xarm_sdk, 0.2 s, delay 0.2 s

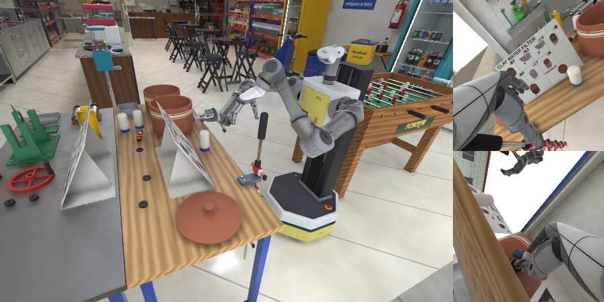R 707 -336 850, 100 3 -1, -1 50 87, 8, tips 16 34 134, 17 67 135, 7 49 68, -11 46 60. L 657 150 1055, 0 0 -100, -100 0 0, 104, tips 9 10 133, 25 -112 135, 6 -113 135, -11 -113 131. Base. Camera 1102 975 1481, -34 -77 -54, -92 38 4
right.set_servo_cartesian([706.9, -336.2, 849.9, 90.8, 29.8, 92.3])
right.set_gripper_position(65)
right.move_thumb(15.8, 33.8, 133.6)
right.move_index(16.9, 67.0, 135.0)
right.move_middle(7.3, 48.7, 67.9)
right.move_ring(-10.6, 46.5, 60.4)
left.set_servo_cartesian([657.0, 149.8, 1055.0, 179.9, 0.1, -90.0])
left.set_gripper_position(850)
left.move_thumb(8.8, 9.9, 133.1)
left.move_index(24.9, -112.5, 134.8)
left.move_middle(6.5, -112.6, 135.3)
left.move_ring(-11.4, -113.3, 131.3)
base.move(0.0, 0.0, 0.0)

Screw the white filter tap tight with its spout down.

right.set_servo_cartesian([707.9, -337.0, 851.3, 89.4, -18.7, 91.6])
right.set_gripper_position(0)
right.move_thumb(16.4, 68.3, 118.7)
right.move_index(23.4, 32.8, 118.2)
right.move_middle(7.2, 48.8, 68.0)
right.move_ring(-10.6, 45.8, 60.7)
left.set_servo_cartesian([656.9, 149.5, 1055.0, 179.9, 0.0, -90.0])
